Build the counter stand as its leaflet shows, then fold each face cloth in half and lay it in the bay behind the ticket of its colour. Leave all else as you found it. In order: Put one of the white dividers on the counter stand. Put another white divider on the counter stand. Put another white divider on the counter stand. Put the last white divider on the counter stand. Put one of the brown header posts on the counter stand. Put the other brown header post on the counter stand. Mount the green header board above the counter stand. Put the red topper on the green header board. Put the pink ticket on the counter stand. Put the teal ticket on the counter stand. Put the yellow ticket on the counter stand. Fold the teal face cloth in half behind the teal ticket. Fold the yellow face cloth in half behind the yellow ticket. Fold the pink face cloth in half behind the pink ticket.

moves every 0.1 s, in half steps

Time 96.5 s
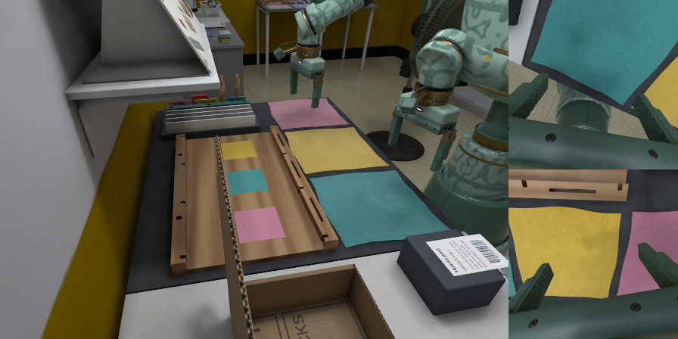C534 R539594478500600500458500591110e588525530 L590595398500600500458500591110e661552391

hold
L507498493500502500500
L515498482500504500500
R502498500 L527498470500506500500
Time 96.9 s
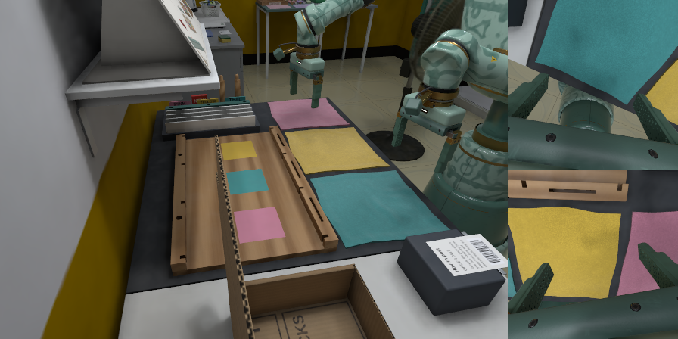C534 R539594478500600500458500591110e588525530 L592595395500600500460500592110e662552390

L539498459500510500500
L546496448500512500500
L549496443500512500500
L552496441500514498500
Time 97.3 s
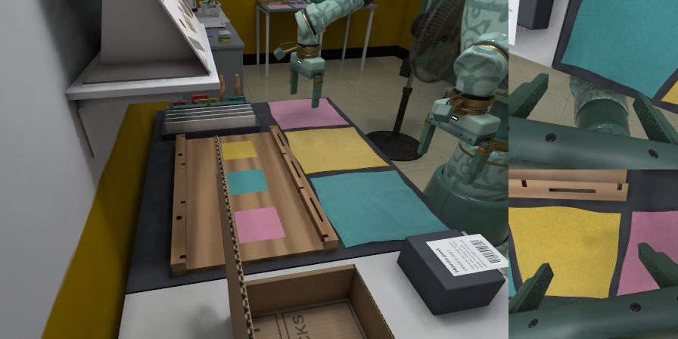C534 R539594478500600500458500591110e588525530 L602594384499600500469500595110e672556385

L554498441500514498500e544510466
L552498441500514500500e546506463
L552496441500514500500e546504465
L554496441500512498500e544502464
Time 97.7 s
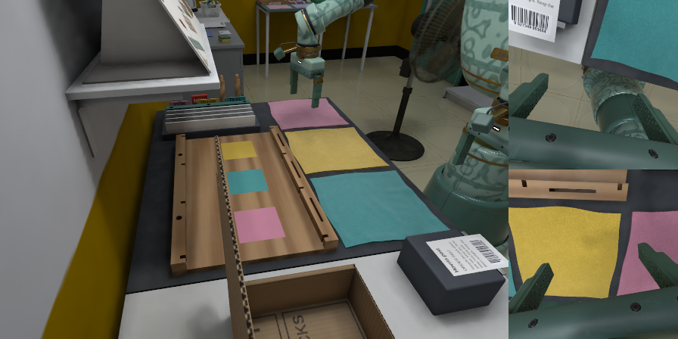C534 R539594478500600500458500591110e588525530 L613593371499600500480500598110e682558378

L552496441498512498500
L549496443498514498500
L549498447500512498500
L539498455500510500500
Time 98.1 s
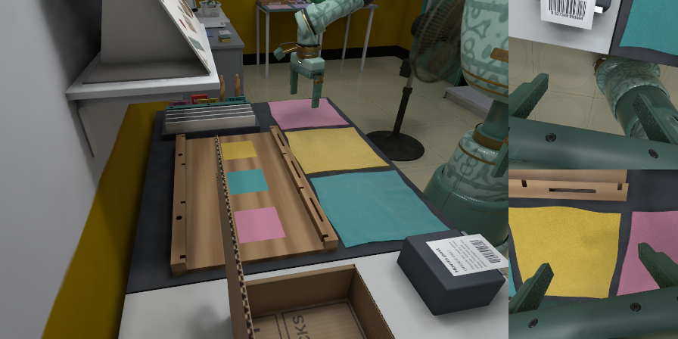C534 R539594478500600500458500591110e588525530 L624592358500600500489500599110e692557370

L529498468500508500500
L517498482
hold
L500500498
L500500500
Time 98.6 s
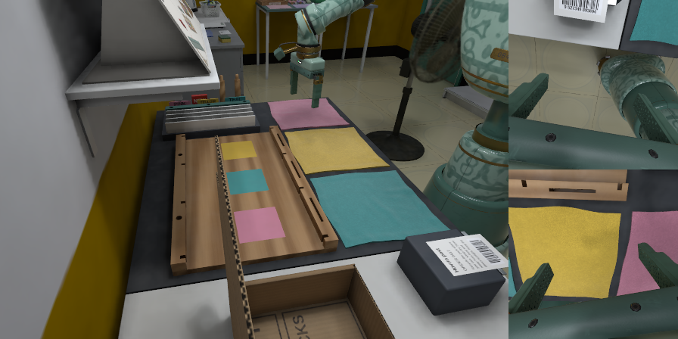C534 R539594478500600500458500591110e588525530 L627592355500600500492500600110e696556366

R500500500500500500497
R496500501500500502500 L494498497500502502500
R491500505499502504492 L487494494501504506500
R484502510497504506500 L476490488503508509500
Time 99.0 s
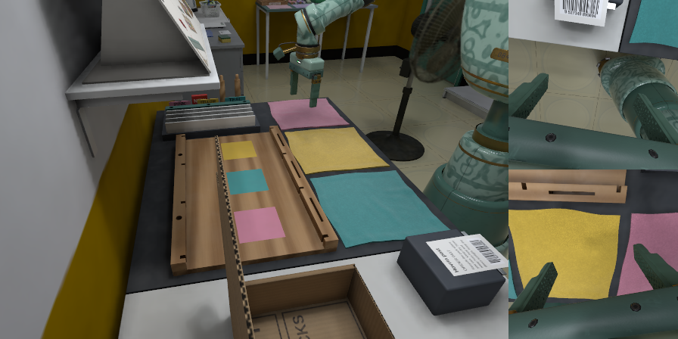C534 R538594479498600500459499591099e588525530 L626591354498600500493500600110e696556366

R476502510497504510492 L464488482504512513500
R470502514496506512500 L457486477505514517500
R467504515496506512491 L453482475505516519500e482494487
R467504515496506512500 L451482474505516521500e479494489
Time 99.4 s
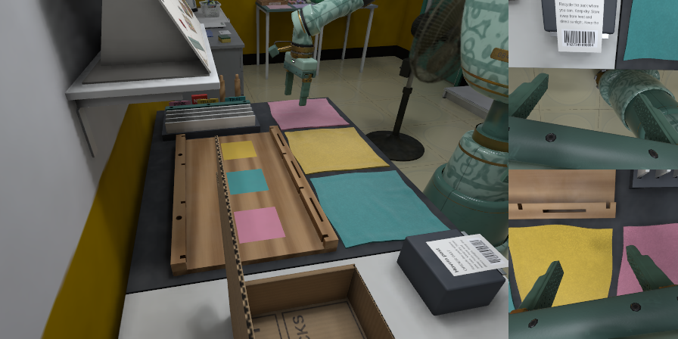C534 R532595482491600498463499593082e588525532 L616588349487599505504496600110e692554362

R467504515496506514492 L451482474505516521500e480492487
R467504517496506514500 L451480474505516519500
R467502517496506514492 L451480476505516519500
R467502517496506514500 L451482474505516521500
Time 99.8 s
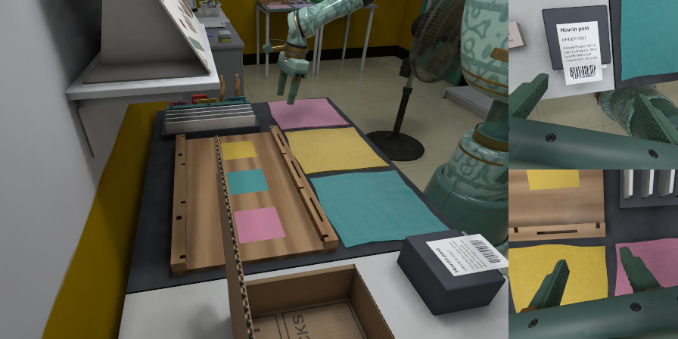C534 R524596485481598495467498594066e589525533 L605584344474596512518493598110e686552359

R467504515496506512491 L453482475505516521500
R467504517496506512500 L453480477503514519500
R467502515496506514492 L451480476505514519500
R467502517496506514500 L451480476505516521500
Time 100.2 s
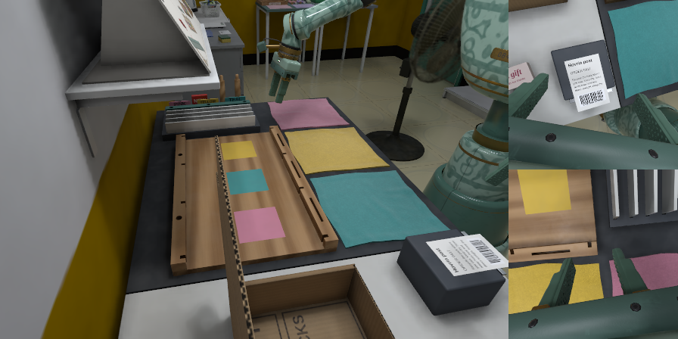C534 R517597489472596494472498596049e590526533 L594580338462590519530493595110e680549355

R467502517496506514492 L453480477505516521500e467488493
R467502517496506514500 L455480477505516519500e462486494
R467504517496508514491 L453480477505516519500
R467502515496506514500 L453480477505514519500
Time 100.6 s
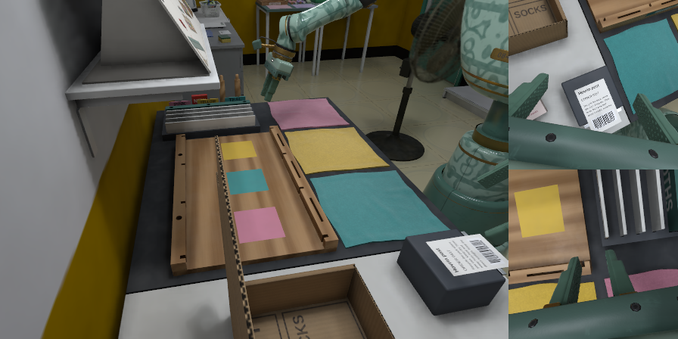C534 R509597493462592492477499597032e590526533 L584576333452583528543494590110e672545353

R467502515496506512493 L453480477505514519500
R469502516496506512500 L457480479503516519500
R472502514496506512497 L459482479503514519500
R476502514497504510500 L466484483504512515500
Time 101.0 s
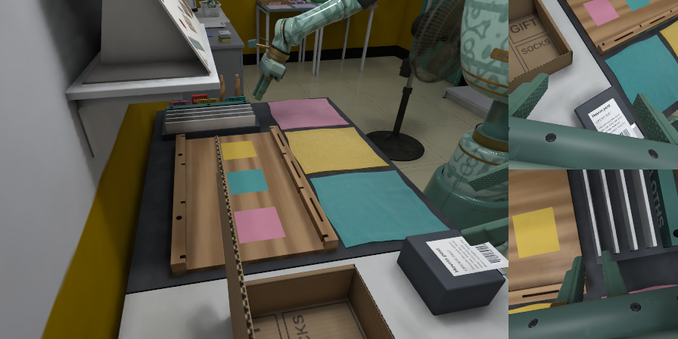C534 R502598496454589492481500598022e589527531 L573572328445574538554498584110e663538350

R482500509499504508500 L476488486502508510500
R489498506499502506500 L485492492501504506500
hold
hold
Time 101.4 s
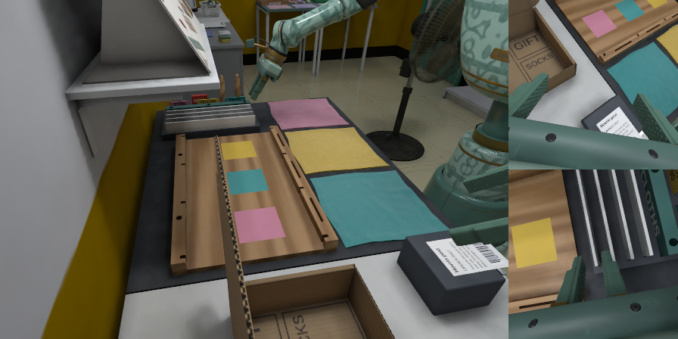C534 R499598498451587491483500598022e589527530 L570570326443571541558500581110e658534348

hold
hold
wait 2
L502498500
Re499504506 Le500510502
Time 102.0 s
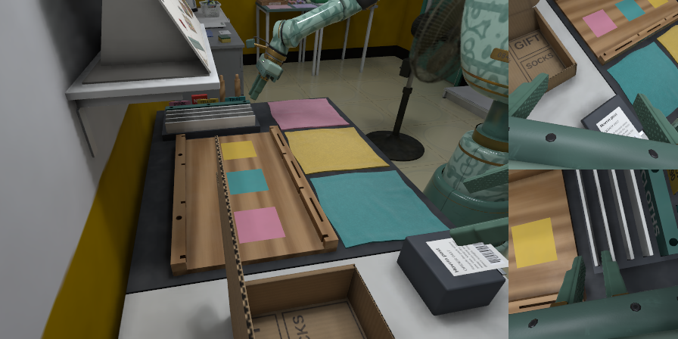C534 R499598498451587491483500598022e589527530 L570570326442571541558500582110e659535348

hold
Re498510510 Le500516498
R500496500e498512512 L500496500e501520496
Re498516512 Le501522496
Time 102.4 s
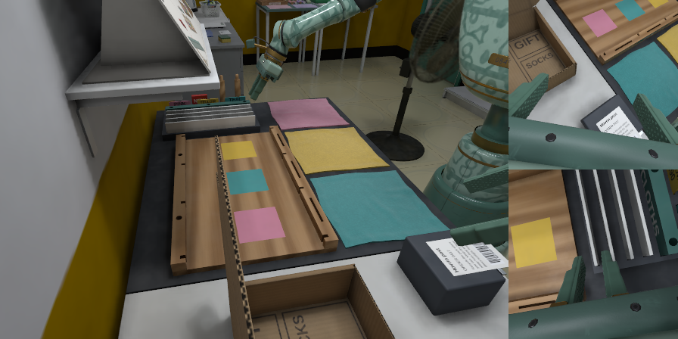C534 R500598498451587491482500598022e589529533 L570570326443571541558500582110e659538348

Re498514512 Le501522494
Re498516514 L500498500e501524494
Re498518514 Le499526494
Re498518514 Le499528494
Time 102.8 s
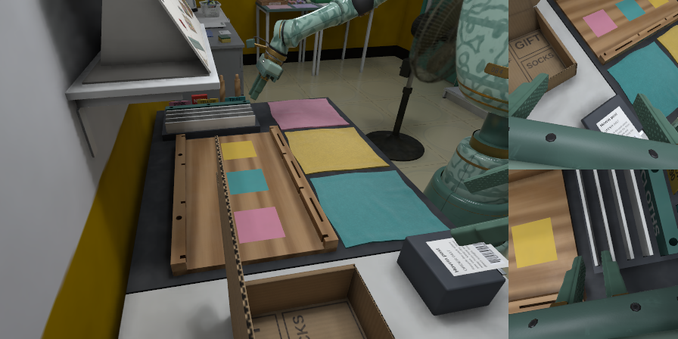C534 R499598498451587491483500598022e589533535 L570570326442571541558500582110e659544347

Re496520516 Le499530492
Re496522516 Le498532490
Re496522516 Le498532490
Re496522516 Le496532487
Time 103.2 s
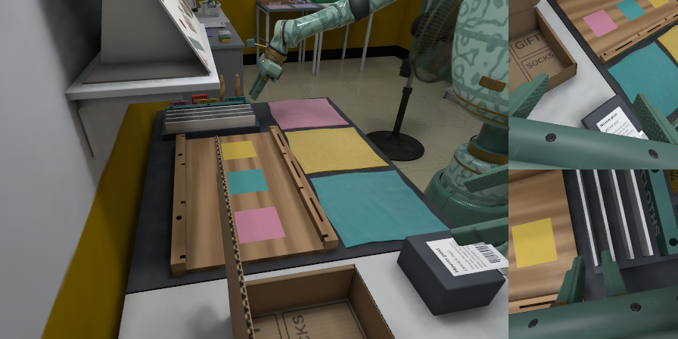C534 R499598498451587491483500598022e588538539 L570570326442571541558500582110e658551345

Re496524516 L500498500e496532487
Re494524513 L500498500e496532485
Re494524513 Le496532485
Re494524513 Le494532485
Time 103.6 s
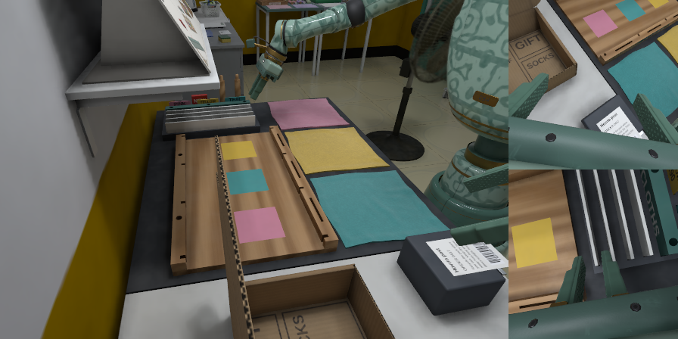C534 R499598498451586491483500598022e587543542 L570570326442571540558500582110e657558341

R502498500e494524513 Le495532483
Re492524513 Le495530481
Re492524511 Le495530481
Re492524511 L500498500e495528481
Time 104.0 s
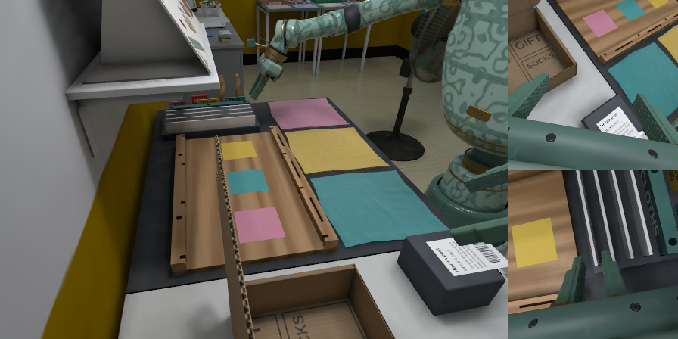C534 R500598498450586491483500598022e585548545 L570570326443571541558500582110e656565337

Re491522509 Le495526479
Re491522509 Le495526479
Re491524509 Le495526479
Re491524507 Le493526479
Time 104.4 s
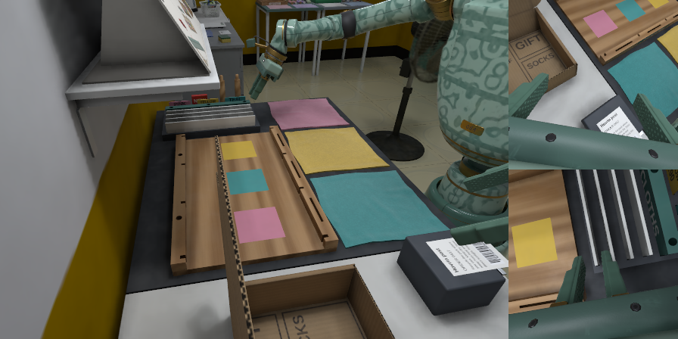C534 R500598498450586491483500598022e583554547 L570569326443571541558500582110e655571333

Re491524507 L500500498e493524479
Re491522507 L500498498500500502500e493522477
Re491522507 Le493522477
Re491522505 Le493520477
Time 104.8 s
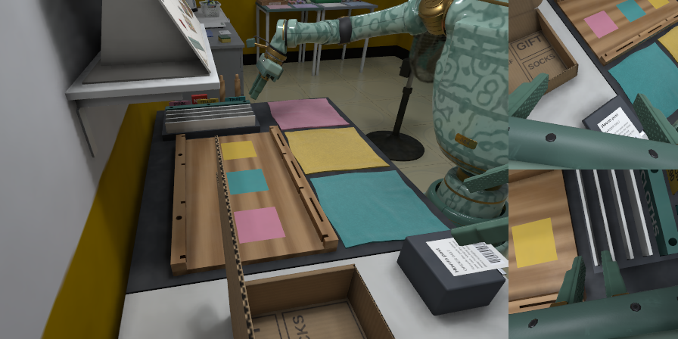C534 R500598498450586491483500598022e582559549 L570569326442571540558500582110e653576328

Re491522505 Le491518478
Re491522505 Le491518478
R500500500e490524502 L500502500e491518478
Re490524502 Le491516478
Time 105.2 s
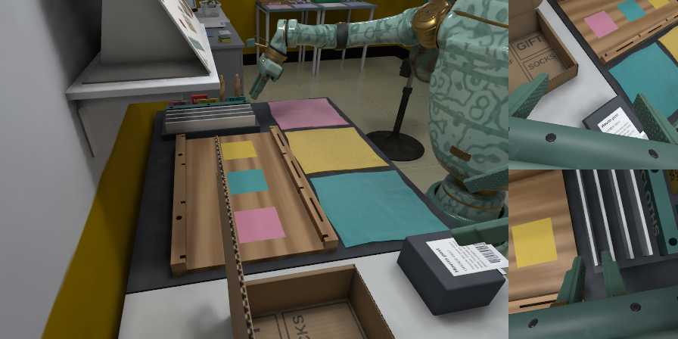C534 R500598498450586491483500598022e580564550 L570570326442571540557500582110e651580323

Re490522502 Le491516478
R502500500e491520503 Le491514480
Re492518501 Le492512485
R500502502e494514501 Le494508487
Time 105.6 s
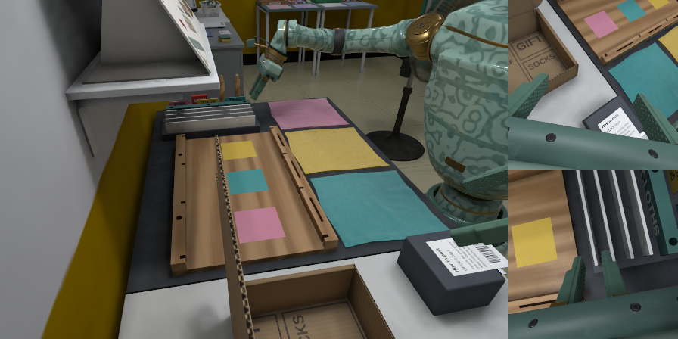C534 R500598498451586491483500598022e578568551 L570570326442571541558500582110e650583318

Re494512499 L502500500e496508489
Re494512499 Le495506491
hold
Re496508499 Le497504495
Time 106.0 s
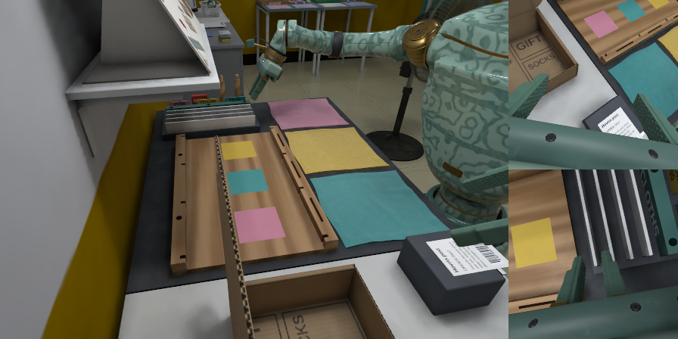C534 R499598498451587491483500598022e577570551 L570570326442571541558500582110e649584317

hold
Re496506499 L500502500e497504495
hold
hold
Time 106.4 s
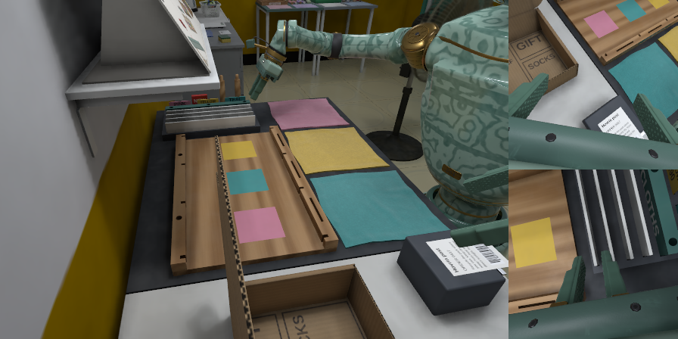C534 R499598498451587491482500598022e576572551 L570570326442571541558500582110e648585316

hold
hold
hold
hold
B503501500
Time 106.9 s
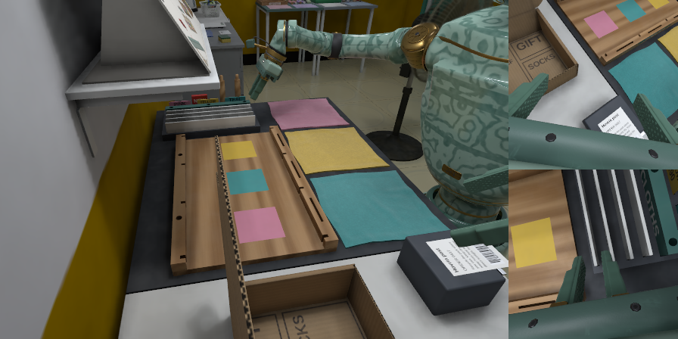C534 R499598498451587491483500598022e576571551 L570570326442571541558500582110e648585316

B507502500
B510503500
B513504500
B516504500
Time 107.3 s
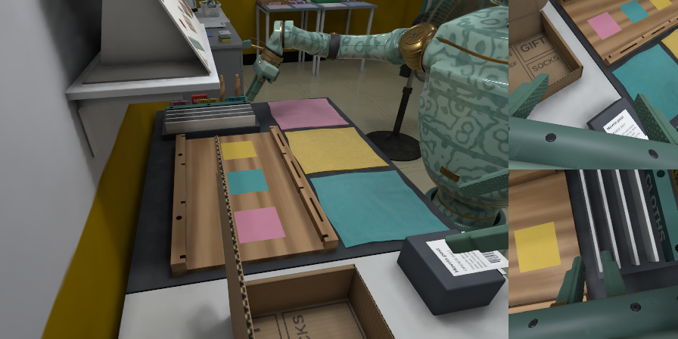C534 R496598495451587491483500598022e573571548 L566570323442571541558500582110e645585313

L500500500 B519505500
B520506500
B521506500
B521506501
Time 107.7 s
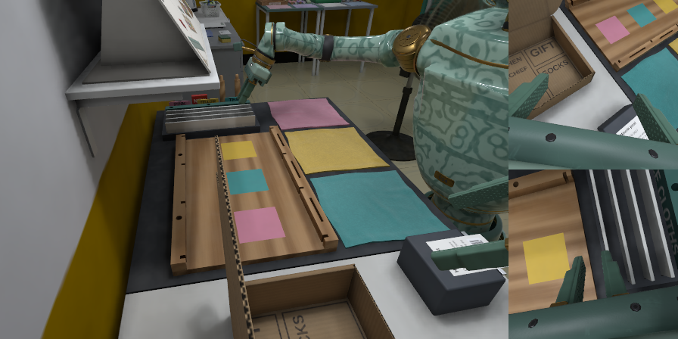C534 R489598489451586491483500598022e566571542 L559570317442571541558500582110e638585307

B521506500
B520505500
B517505500
B514504500
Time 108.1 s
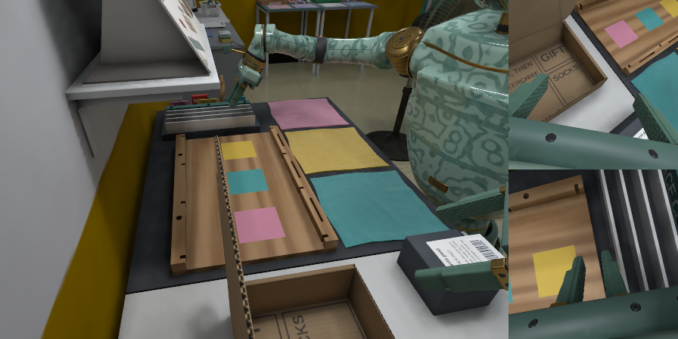C534 R482599483451587491482500598022e559571536 L553570311442571541558500582110e631585301

B512503500
B509503500
hold
hold
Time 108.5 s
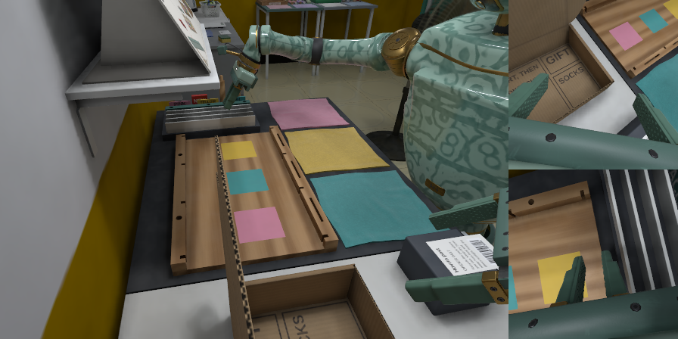C534 R479599480451587491482500598022e556571534 L549570308442571541558500582110e628585299

hold
hold
hold
hold
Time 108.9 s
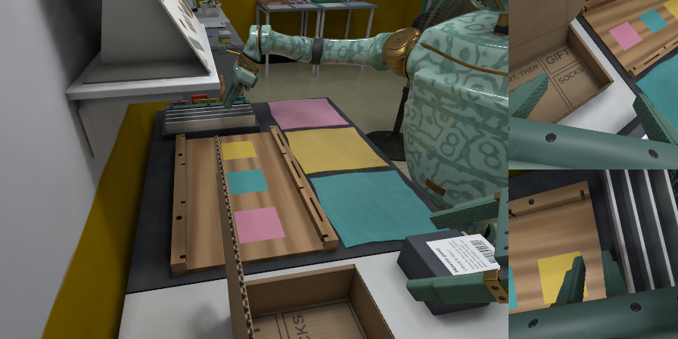C534 R479598480451587491482500598022e556571534 L550570309442571541558500582110e628585299

hold
R493506507
R482514513
R472524522
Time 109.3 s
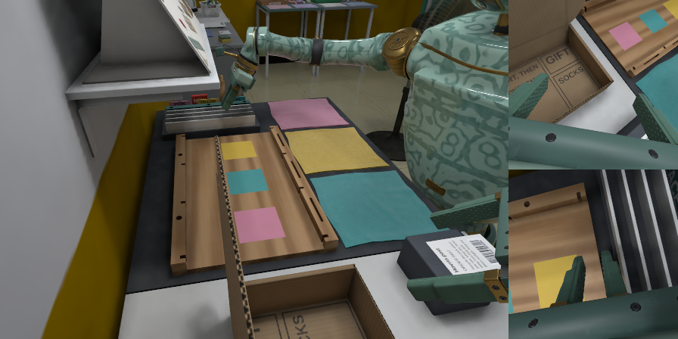C534 R477601483451587491482500598022e556572533 L550570309442571541558500582110e628585299

R464530527
R459532530
R461530530
R470524524
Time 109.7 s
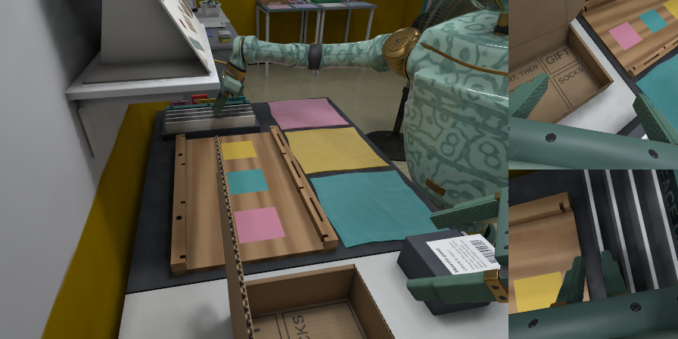C534 R468608489451587491482500598022e555575532 L550570309442571541558500582110e629585299

R479516517
R489506508
R497500504
hold
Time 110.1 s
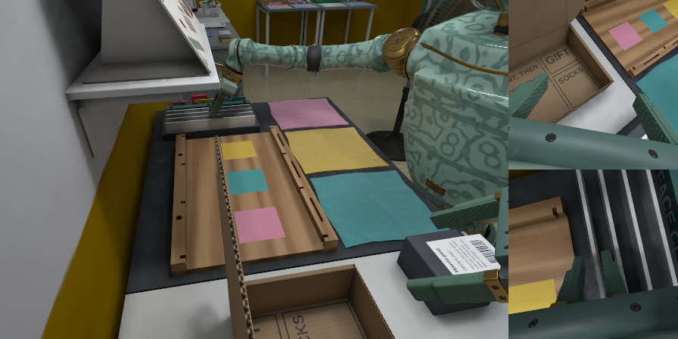C534 R466609491451587491482500598022e554577531 L550570309442571541558500582110e629585299

hold
hold
hold
R500506500
R498512500
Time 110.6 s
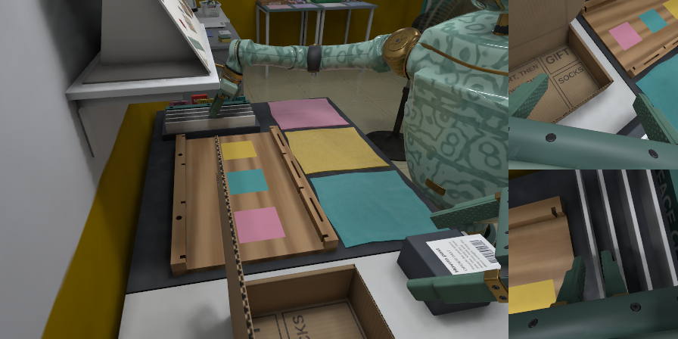C534 R466611491451587491482500598022e555577531 L550570309442571541558500582110e629585299

R496520499500502500500
R496528499
R496532499
R496530499
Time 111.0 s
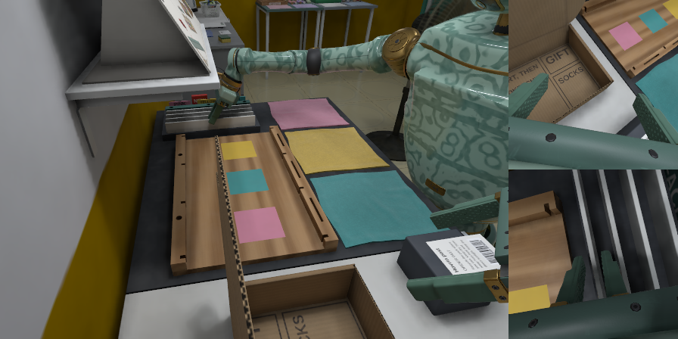C534 R465617490451587492483500599022e554579530 L550570309442571541558500582110e628585299

R496522499
R498514500
R500508500
hold
